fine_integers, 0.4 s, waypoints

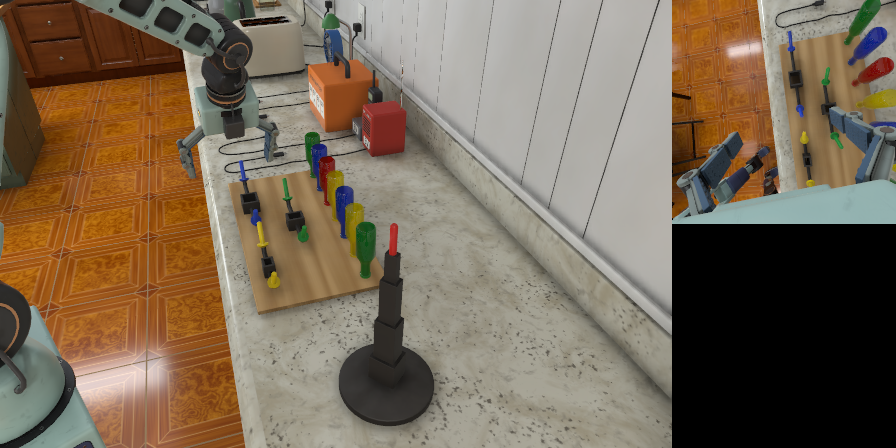R 495 251 201, 11 36 -92, 96 -29 0, 138. Base. Camera 101 -559 680, 51 64 -58, 77 -64 -2
49472,25087,20110,-23075,-17123,-4554,13800,0,0,0

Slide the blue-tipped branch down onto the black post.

53556,25103,20920,-23258,-15437,-6238,13800,2,-3,2
